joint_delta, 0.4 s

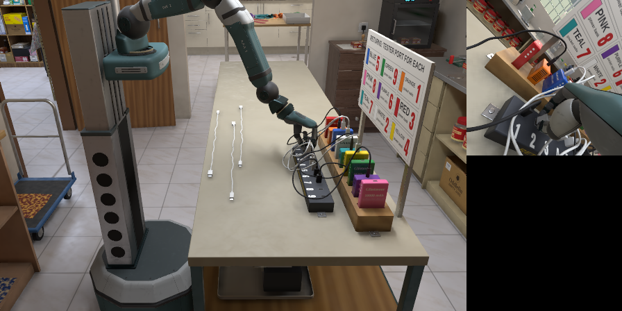R joints 22 66 89 -23 -12, 669 -240 55, 13 -19 -97, 96 -21 17, 0, tips 9 38 123, 16 61 125, 6 45 63. Torso joints 800. Base. Camera 437 -1443 639, -2 89 -45, 100 1 -1

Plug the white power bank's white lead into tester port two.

R499510496500509500t510531485i507466482m500500501 B500500500
